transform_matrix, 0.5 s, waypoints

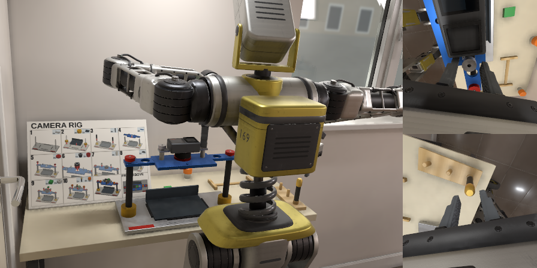R 282 -359 148, 0 0 -100, -87 -50 0, 36. L 337 17 262, 0 0 -100, 94 -35 0, 39. Base. Camera -772 477 668, 88 -36 -30, -35 -93 8
right matrix: 0.499 -0.867 0.000 0.282 -0.867 -0.499 0.002 -0.359 -0.001 -0.001 -1.000 0.148; gripper: 0.036
left matrix: 0.351 0.936 0.000 0.337 0.936 -0.351 0.001 0.017 0.001 -0.001 -1.000 0.262; gripper: 0.039
base: 0.000 0.000 0.000

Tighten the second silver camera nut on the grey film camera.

right matrix: 0.499 -0.867 0.000 0.282 -0.867 -0.499 0.001 -0.359 -0.001 0.000 -1.000 0.148
left matrix: -0.488 0.873 -0.001 0.336 0.873 0.488 0.000 0.017 0.000 -0.001 -1.000 0.262; gripper: 0.028
